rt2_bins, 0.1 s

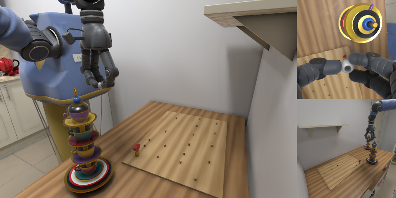R 579 -294 342, 1 1 -100, -98 21 -1, 10, tips 0 -19 158, 15 12 160, -15 15 160. Base. Camera 954 -622 475, -50 79 -35, 85 53 -1

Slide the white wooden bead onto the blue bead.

0 118 117 133 128 128 128 255 128 128 128 128 128 128 128 128 128 128 128 128
